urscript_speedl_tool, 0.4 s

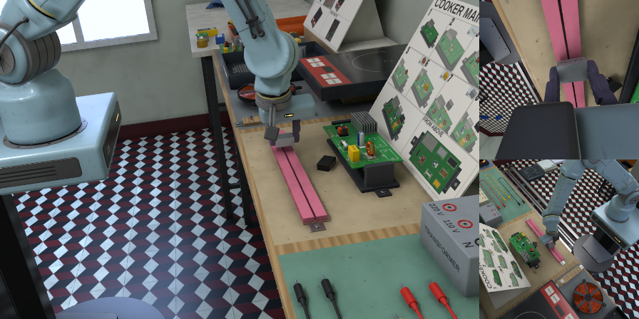R 28 425 926, -3 97 24, 99 0 11, 37. Camera 469, -5 45 89, 99 10 0

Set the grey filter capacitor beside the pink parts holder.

speedl(in_tool([-0.010, -0.004, 0.032, 0.00, 0.02, -0.02]), a=5)
rq_move(253)
